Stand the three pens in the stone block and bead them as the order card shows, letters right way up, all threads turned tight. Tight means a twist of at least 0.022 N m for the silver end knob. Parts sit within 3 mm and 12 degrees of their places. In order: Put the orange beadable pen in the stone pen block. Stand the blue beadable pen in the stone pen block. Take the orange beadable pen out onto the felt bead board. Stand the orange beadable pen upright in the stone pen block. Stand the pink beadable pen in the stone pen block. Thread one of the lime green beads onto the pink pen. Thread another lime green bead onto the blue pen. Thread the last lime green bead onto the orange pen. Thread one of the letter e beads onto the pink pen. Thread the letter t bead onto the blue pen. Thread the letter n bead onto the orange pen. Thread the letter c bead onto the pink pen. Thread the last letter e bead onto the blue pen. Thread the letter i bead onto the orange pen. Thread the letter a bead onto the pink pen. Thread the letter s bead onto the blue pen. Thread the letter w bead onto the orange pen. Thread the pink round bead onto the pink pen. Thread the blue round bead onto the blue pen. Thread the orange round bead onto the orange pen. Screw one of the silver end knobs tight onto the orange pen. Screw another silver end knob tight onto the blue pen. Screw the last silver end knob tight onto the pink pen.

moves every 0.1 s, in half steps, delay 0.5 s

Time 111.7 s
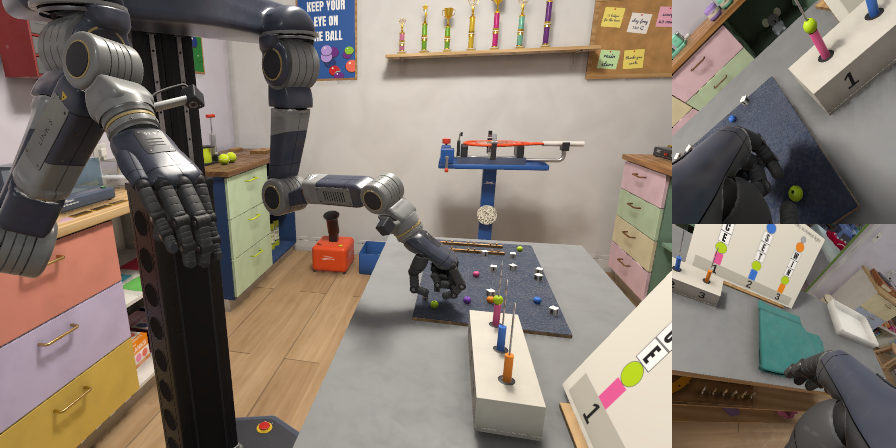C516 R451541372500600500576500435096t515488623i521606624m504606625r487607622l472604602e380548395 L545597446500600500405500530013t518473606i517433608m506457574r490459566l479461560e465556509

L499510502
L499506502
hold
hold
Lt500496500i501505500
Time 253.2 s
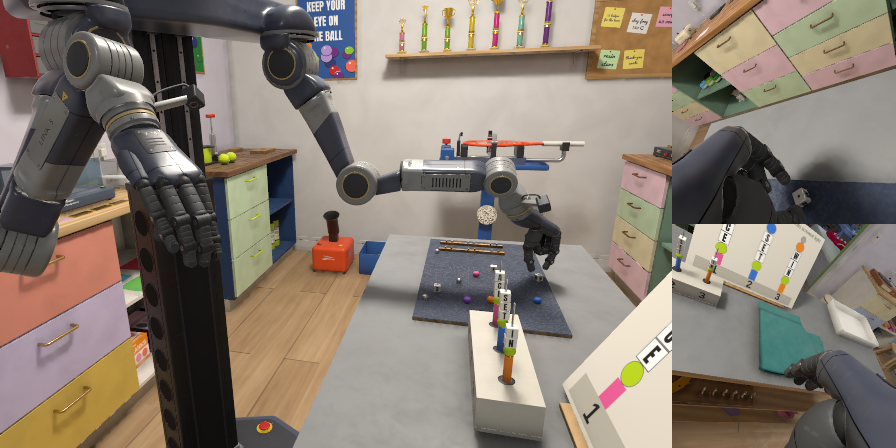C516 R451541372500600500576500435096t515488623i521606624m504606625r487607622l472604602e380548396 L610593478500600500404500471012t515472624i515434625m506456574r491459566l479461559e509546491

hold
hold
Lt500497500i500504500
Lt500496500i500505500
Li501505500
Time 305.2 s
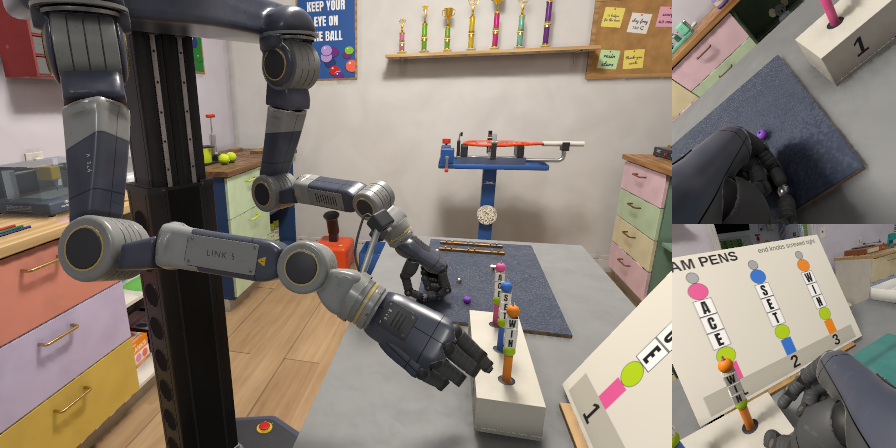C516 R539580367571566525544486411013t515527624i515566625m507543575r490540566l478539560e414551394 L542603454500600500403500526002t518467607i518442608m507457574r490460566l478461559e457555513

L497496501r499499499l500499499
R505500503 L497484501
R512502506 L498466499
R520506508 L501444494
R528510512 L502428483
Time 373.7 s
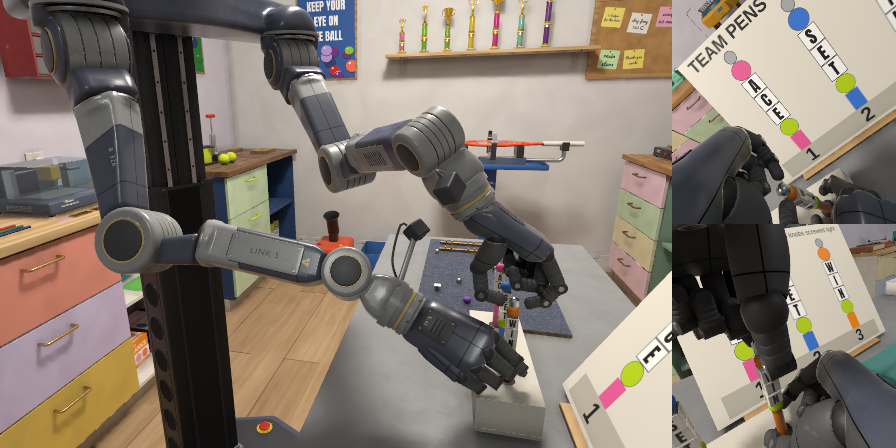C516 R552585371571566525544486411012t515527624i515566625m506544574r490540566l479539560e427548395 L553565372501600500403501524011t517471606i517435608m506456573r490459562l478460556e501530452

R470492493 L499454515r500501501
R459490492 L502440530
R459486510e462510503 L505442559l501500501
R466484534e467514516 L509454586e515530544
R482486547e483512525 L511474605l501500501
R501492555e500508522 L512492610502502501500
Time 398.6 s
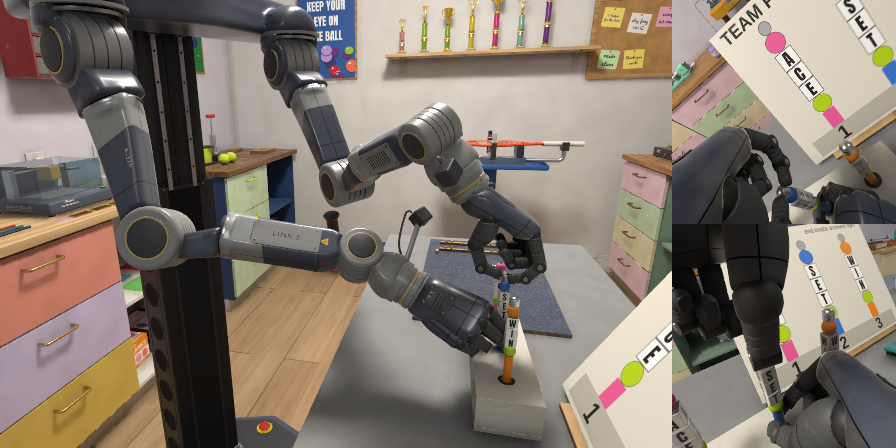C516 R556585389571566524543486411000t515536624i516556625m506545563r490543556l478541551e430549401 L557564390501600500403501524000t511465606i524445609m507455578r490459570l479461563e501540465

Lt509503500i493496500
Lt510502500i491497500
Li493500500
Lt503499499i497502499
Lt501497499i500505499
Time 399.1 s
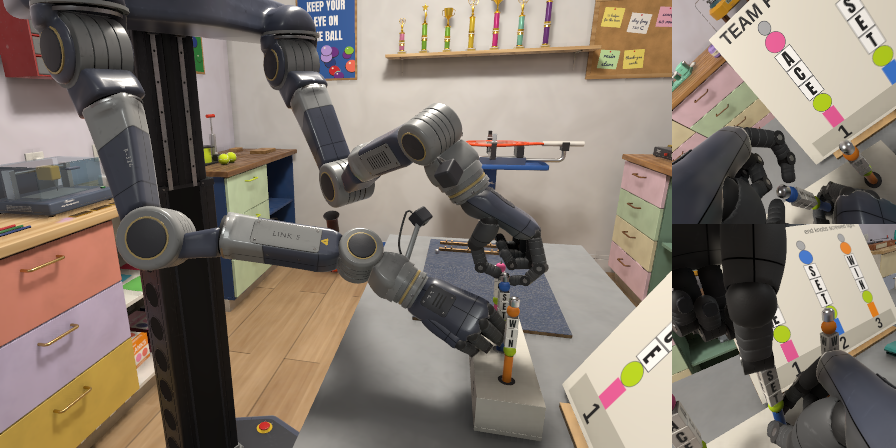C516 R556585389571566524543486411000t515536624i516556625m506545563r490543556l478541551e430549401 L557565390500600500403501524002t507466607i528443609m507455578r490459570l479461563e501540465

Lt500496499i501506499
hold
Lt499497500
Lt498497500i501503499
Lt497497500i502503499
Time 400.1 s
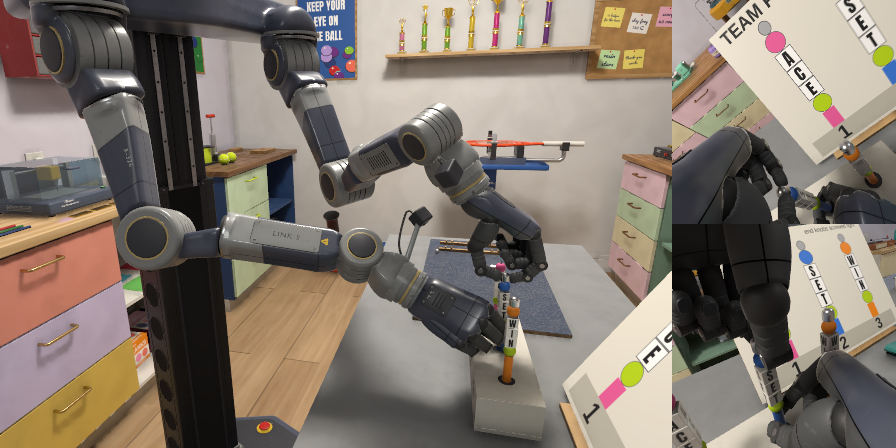C516 R556585389571566524543486411000t515536624i516556625m506545563r490543556l478541551e430549401 L557564390500600500403501524002t517466607i519443609m507455578r490459570l479461563e501540465

Lt498500500i502500500
Lt497502500i504497500
Lt498503500
Lt502503500i500496500
Lt507503500i494495500
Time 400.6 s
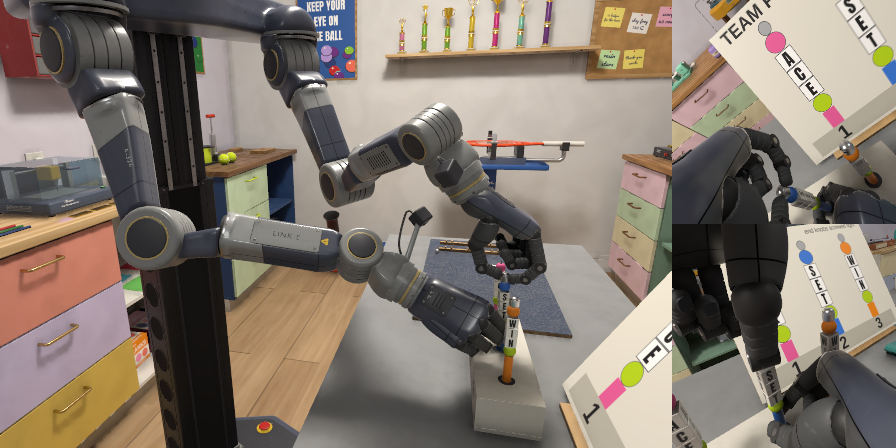C516 R556585389571566524543486411000t515536624i516556625m506545563r490543556l478541551e430549401 L557564390501600500403501524000t510464607i524445609m507455578r490459570l479461563e501540465

Lt510503500i491496500
Lt508501499i492498499
Li496501499
Lt502498499i499504499
Lt500496500i500506500
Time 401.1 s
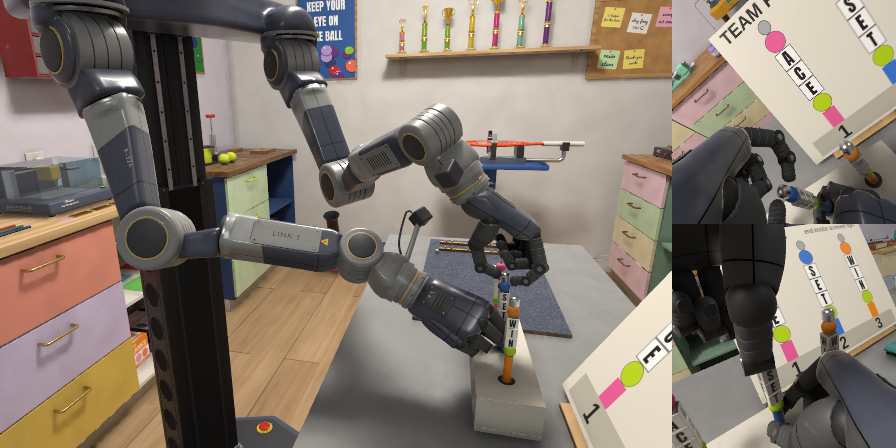C516 R556585389571566524543486411000t515536624i516556625m506545563r490543556l478541551e430549401 L557565390500600500403501524003t508466607i528442609m507455578r490459570l479461563e501540465

hold
Lt499497500
Lt498498500i501503499
Lt497497499i502503498
Lt496497499i503503499
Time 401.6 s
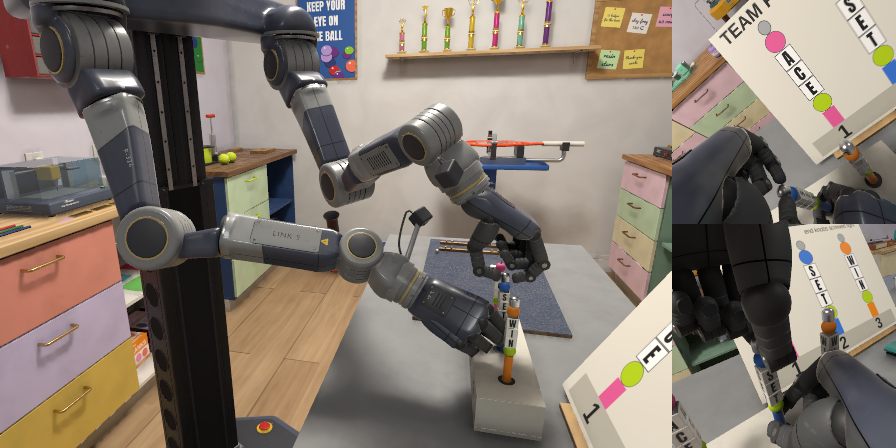C516 R556585389571566524543486411000t515536624i516556625m506545563r490543556l478541551e430549401 L557565390500600500403501524005t518468606i518440608m507455578r490459570l479461563e501540465

Li504504499
Lt497496499
Lt497496499i502504499
Lt498495499i501504499
Lt498499500i502501500
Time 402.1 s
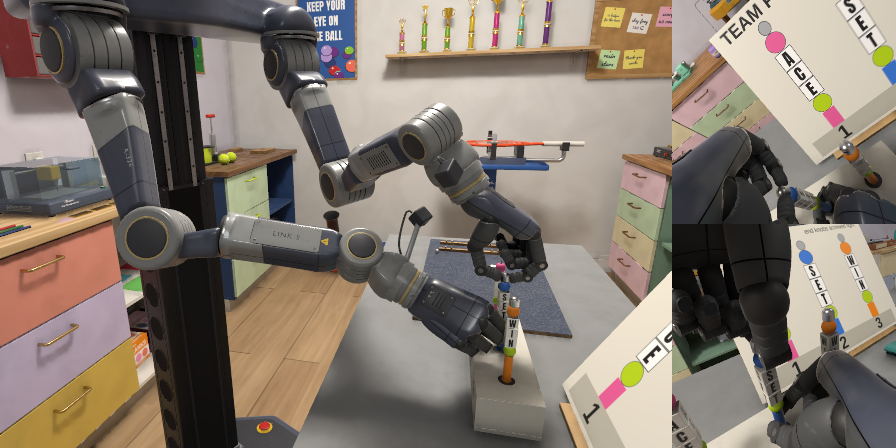C516 R556585389571566524543486411000t515536624i516556625m506545563r490543556l478541551e430549401 L557564390501600500403501524002t516466607i519443609m507455578r490459570l479461563e501540465

Lt497501500i503498500
Lt497502500i504496500
Lt499502500i501496500
Lt504503500i496495500
Lt509503500i492496500
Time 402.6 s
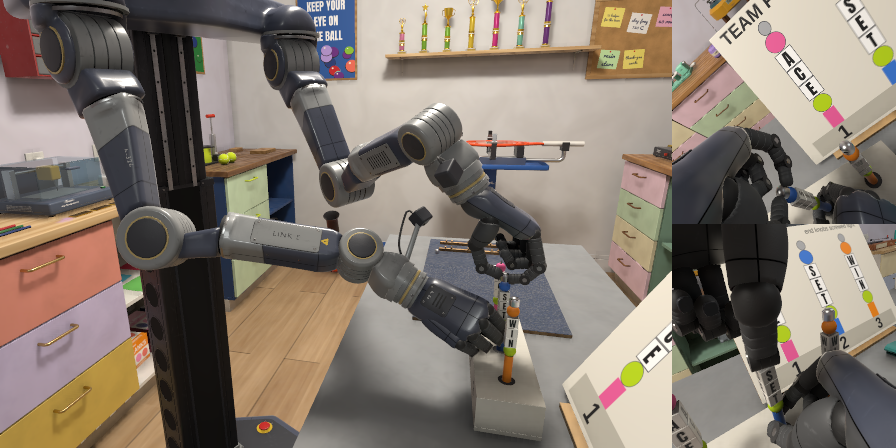C516 R556585389571566524543486411000t515536624i516556625m506545563r490543556l478541551e430549401 L557564390501600500403501524000t510464607i525446609m507455578r490459570l479461563e501540465

Lt510503500i491497500
Lt507501500i495500500
Lt503499499i498503499
Lt501496499i500506499
Li500506499
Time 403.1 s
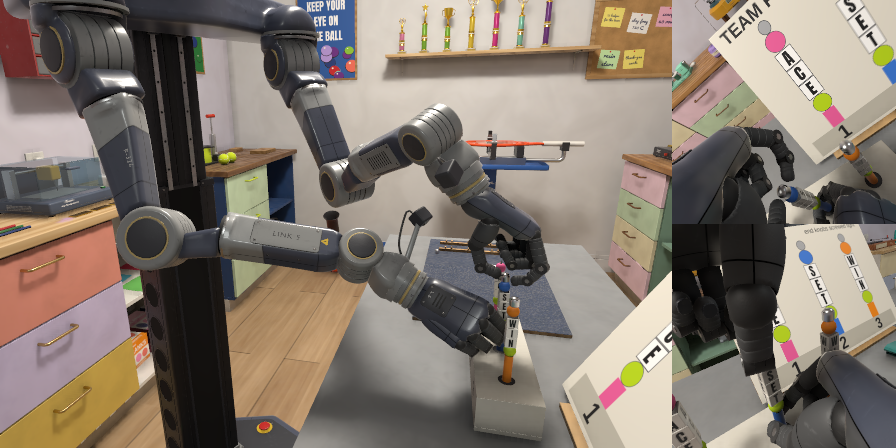C516 R556585389571566524543486411000t515536624i516556625m506545563r490543556l478541551e430549401 L557565390500600500403500524003t508467607i526441609m507455578r490459570l479461563e501540465

Lt499497500
Lt498497500i501503499
Lt497497499
Lt497497499i503503499
Lt496497499i503503499
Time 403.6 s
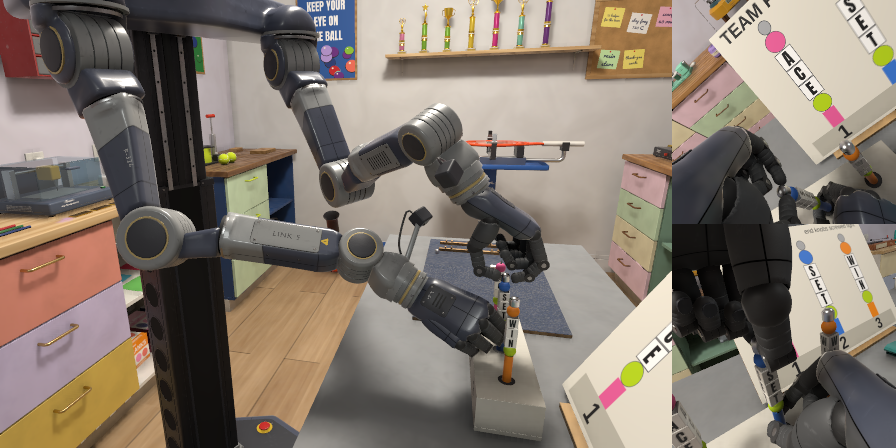C516 R556585389571566524543486411000t515536624i516556625m506545563r490543556l478541551e430549401 L557565390500600500403501524004t519467606i518441608m507455578r490459570l479461563e501540465

Lt496496499i503504499
Li503504499
Lt498495499i502504499
Li501504499
Lt497500500i502499500
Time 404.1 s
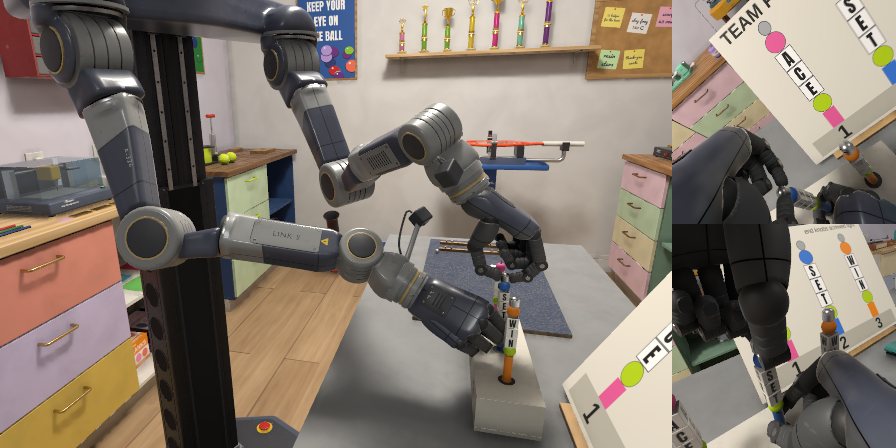C516 R556585389571566524543486411000t515536624i516556625m506545563r490543556l478541551e430549401 L557564390500600500403501524002t516466607i520443609m507455578r490459570l479461563e501540465

Lt496503500i503496500
Lt498503500
Lt503503500i499496500
Lt508503500i494496500
Lt510503500i491496500
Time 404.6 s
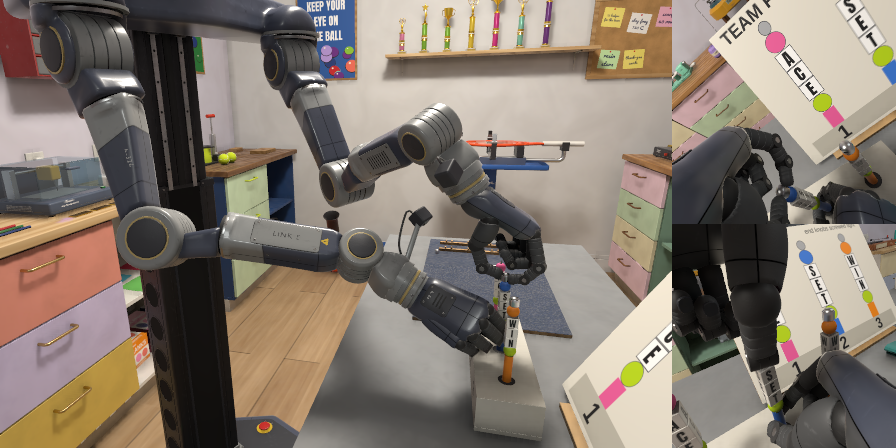C516 R556585389571566524543486411000t515536624i516556625m506545563r490543556l478541551e430549401 L557564390501600500403501524000t510464606i525446608m507455578r490459570l479461563e501540465

Lt508501500i493499500
Lt504499500i497502500
Lt501497499i499505499
Lt500496499i500506499
hold
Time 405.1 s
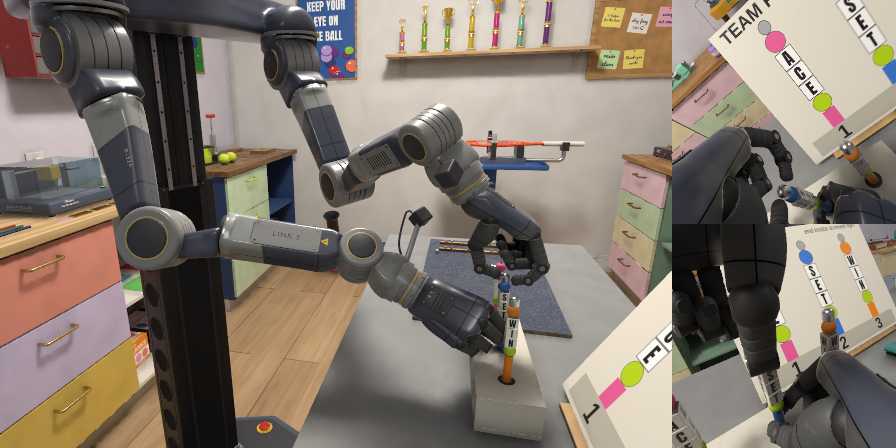C516 R556585389571566524543486411000t515536624i516556625m506545563r490543556l478541551e430549401 L557565390500600500403500524005t511468606i525440608m507455578r490459570l479461563e501540465

Lt499497500
Lt498497500i501503499
Lt497497499i503503499
Lt496497499
Lt496496499i503504499
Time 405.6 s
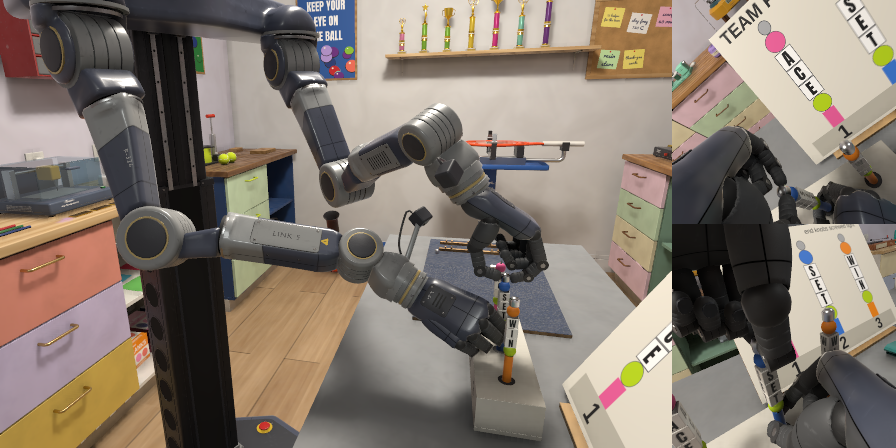C516 R556585389571566524543486411000t515536624i516556625m506545563r490543556l478541551e430549401 L557565390500600500403501524003t518467606i518442608m507455578r490459570l479461563e501540465

Lt497496499i503504499
Lt497495499i502504499
Li501504499
Lt498499500i502500500
Lt497502500i504497500
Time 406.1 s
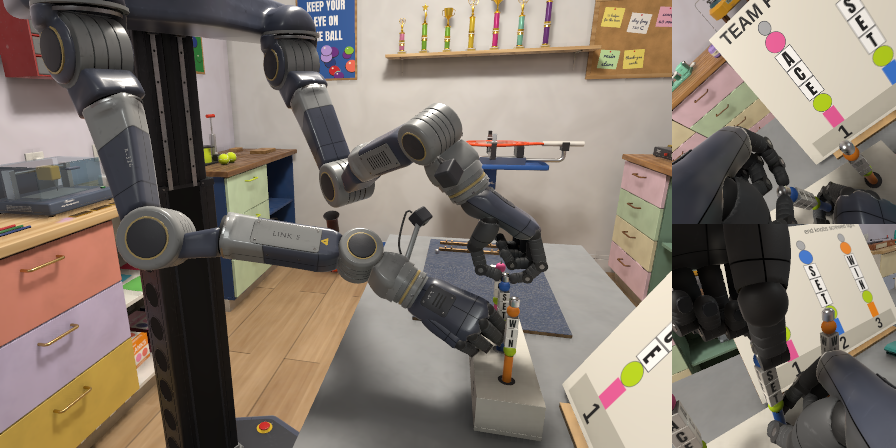C516 R556585389571566524543486411000t515536624i516556625m506545563r490543556l478541551e430549401 L557564390501600500403501524002t515466607i521443609m507455578r490459570l479461563e501540465

hold
Lt500503500i500496500
Lt506503500i495496500
Lt509503500i491496500
Lt510502500i492497500
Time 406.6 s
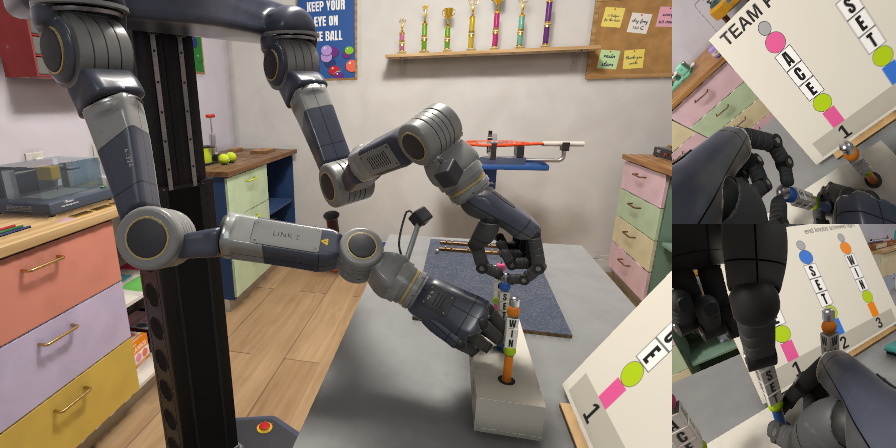C516 R556585389571566524543486411000t515536624i516556625m506545563r490543556l478541551e430549401 L557564390501600500403501524000t509464607i525446609m507455578r490459570l479461563e501540465

Li495500499
Lt502498499i498504499
Lt500496499i500506499
Lt499496499i501506499
hold
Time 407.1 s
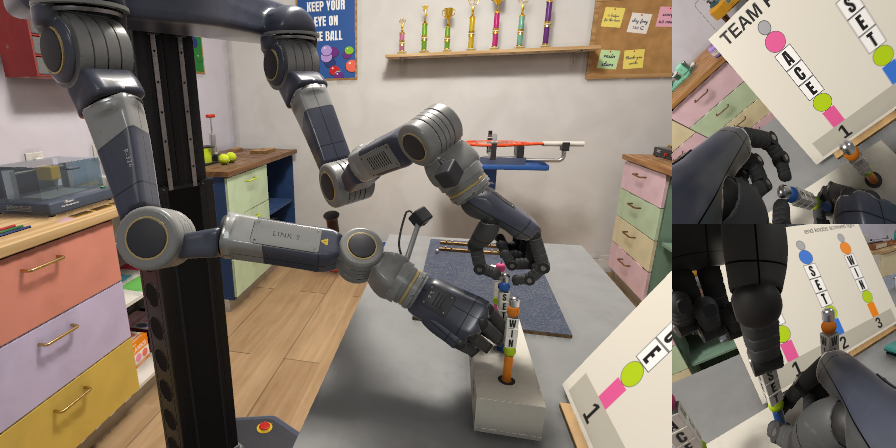C516 R556585389571566524543486411000t515536624i516556625m506545563r490543556l478541551e430549401 L557565390500600500403500524006t513468607i523439609m507455578r490459570l479461563e501540465

Lt498497499
Lt498497499i502503499
Lt497497499i503503499
Lt496497499i503503499
Lt496496499i503504499
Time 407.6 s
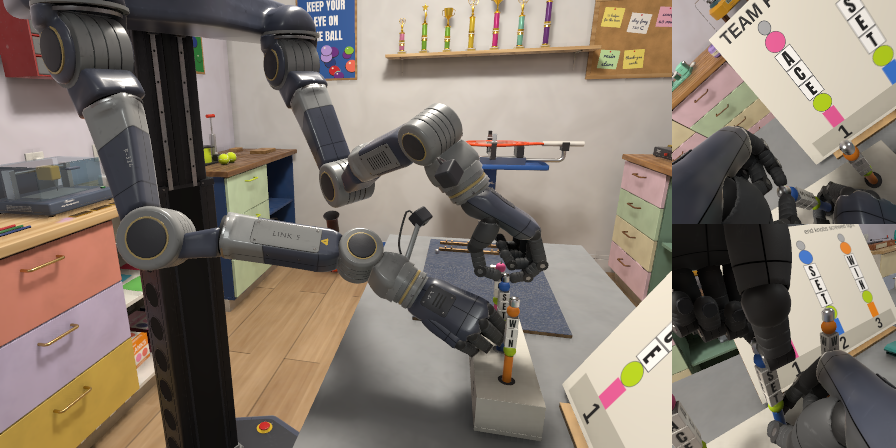C516 R556585389571566524543486411000t515536624i516556625m506545563r490543556l478541551e430549401 L557565390500600500403501524003t518467606i518443608m507455578r490459570l479461563e501540465

Lt497496499
Lt498495499i502504499
Lt498498500i502501500
Lt497501500i503499500
Lt496502500i503496500
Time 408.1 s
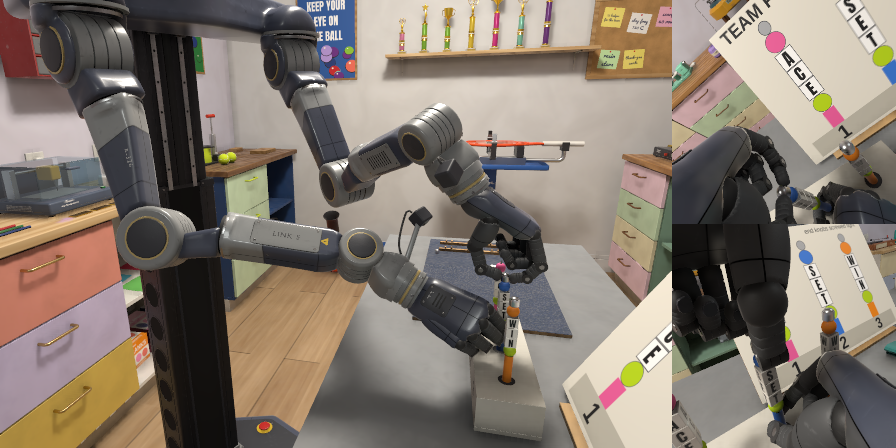C516 R556585389571566524543486411000t515536624i516556625m506545563r490543556l478541551e430549401 L557564390501600500403501524002t514466606i522443608m507455578r490459570l479461563e501540465

Lt499503500i502496500
Lt503503500i497495500
Lt509503500i493496500
Lt510502500i491497500
Li494500500
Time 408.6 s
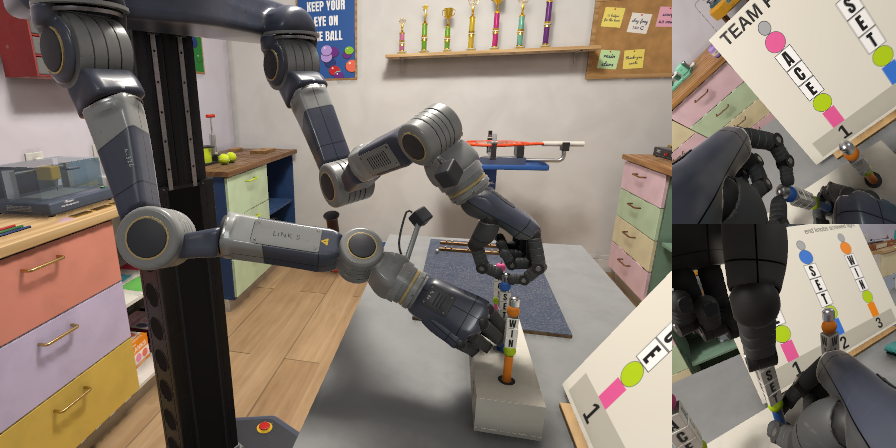C516 R556585389571566524543486411000t515536624i516556625m506545563r490543556l478541551e430549401 L557564390501600500403501524000t509464607i526445608m507455578r490459570l479461563e501540465

Lt503499500i497503500
Lt501497499i500505499
Lt500496499i500506499
hold
Lt499497500
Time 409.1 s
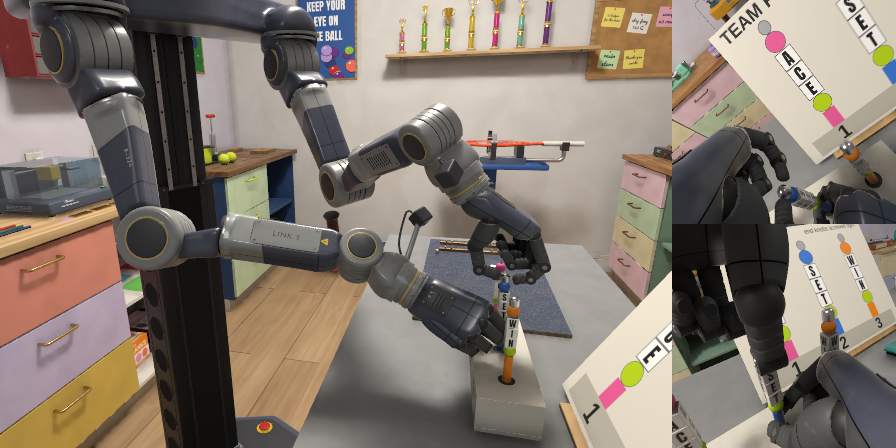C516 R556585389571566524543486411000t515536624i516556625m506545563r490543556l478541551e430549401 L557565390500600500403501524007t515468606i521438608m507455578r490459570l479461563e501540465

Lt498497499i502503499
Lt497497499
Lt496497499i503503499
Lt496496499i503504499
Lt496496499i503504499
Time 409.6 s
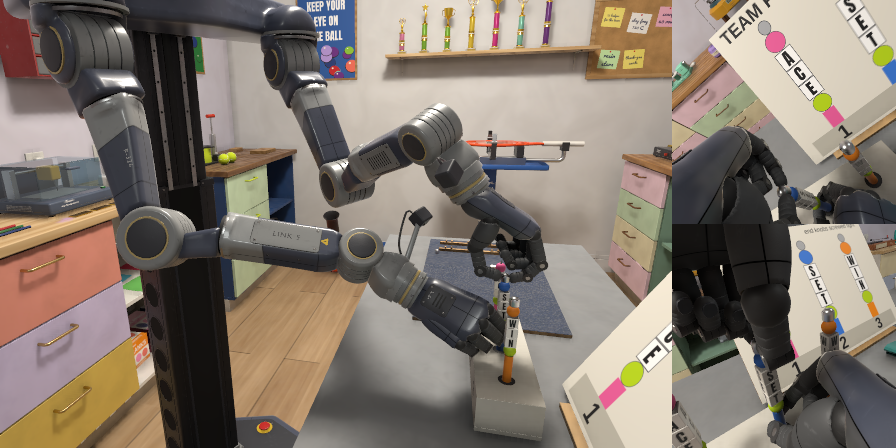C516 R556585389571566524543486411000t515536624i516556625m506545563r490543556l478541551e430549401 L557565390500600500403501524003t518467606i518443608m507455578r490459570l479461563e501540465

Lt498495499i503504499
Lt499496499i501504499
Lt498500500i502500500
Lt496502500i503497500
Li503496500
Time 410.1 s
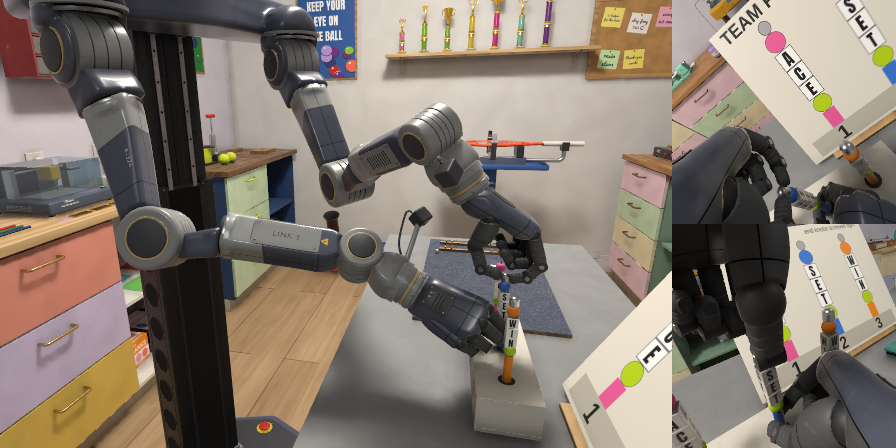C516 R556585389571566524543486411000t515536624i516556625m506545563r490543556l478541551e430549401 L557564390501600500403501524001t513466607i522444609m507455578r490459570l479461563e501540465

Lt501503500i499495500
Lt507503500i494495500
Lt511503500i491496500
Lt509502500i493499500
Lt505500500i496502500
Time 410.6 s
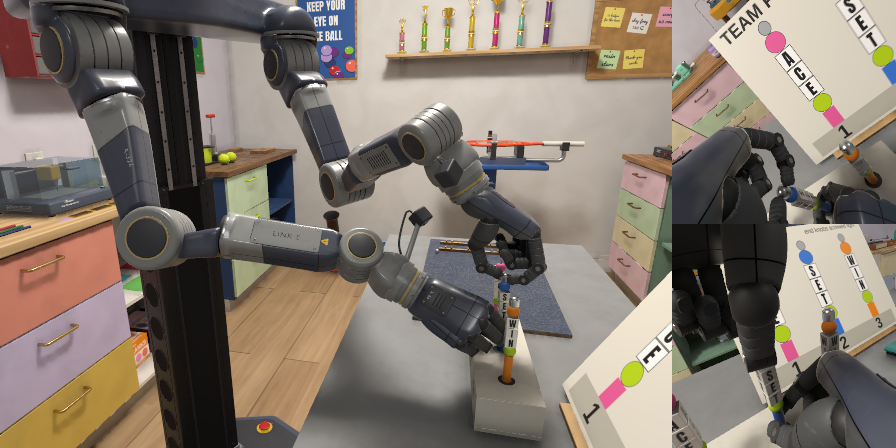C516 R556585389571566524543486411000t515536624i516556625m506545563r490543556l478541551e430549401 L557564390501600500403501524000t508465607i527445608m507455578r490459570l479461563e501540465

Lt501498499i499504499
Rt499515495i503482493 Lt500496499i500506499
Li501505499
Lt499497500
Lt498497500
